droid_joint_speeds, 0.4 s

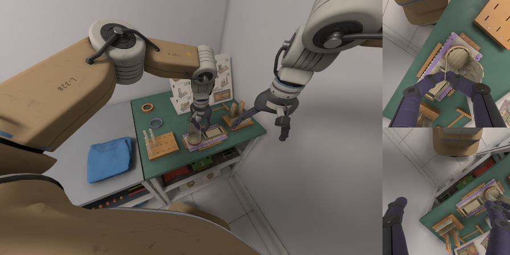R joints 125 3 -111 86 -74 35 82, 399 -94 267, 0 0 -100, 0 100 0, 126, tips 0 -74 146, 0 74 147. L joints 103 0 -118 64 -67 24 56, 467 106 126, -1 -4 -100, 18 98 -4, 0, tips 0 6 146, 0 -8 146. Torso joints 522. Base. Head 19 50. Camera 94 25 587, 61 21 -77, 32 -95 0

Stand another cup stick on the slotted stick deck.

[0.00, 0.00, 0.00, 0.00, 0.00, 0.00, 0.00, 0.00, 0.000, 0.000, 0.000, 0.000, 0.000, 0.000, -0.06, -0.01, -0.02, -0.03, 0.03, -0.03, -0.01, 1.00, 0.000, 0.003, 0.002, 0.000, -0.002, 0.004, 0.000, 0.000, 0.000, 0.000, 0.00, 0.00]
